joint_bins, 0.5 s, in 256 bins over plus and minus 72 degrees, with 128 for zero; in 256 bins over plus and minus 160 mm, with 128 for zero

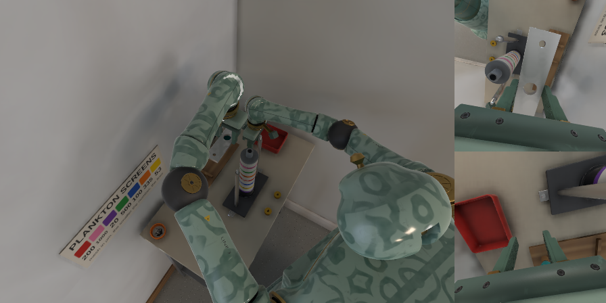R joints 75 17 -66 57 97 -109 46, 613 -165 98, 1 1 -100, -41 91 0, 46. L joints 119 2 -105 60 148 -106 24, 559 -2 331, 1 -1 -100, 91 41 0, 43. Torso joints 295. Base. Camera 116 291 1051, 46 -30 -83, -57 -82 -1

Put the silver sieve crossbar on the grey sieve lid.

128 128 128 127 128 128 128 106 132 127 129 151 125 138 144 83 128 128 128 128
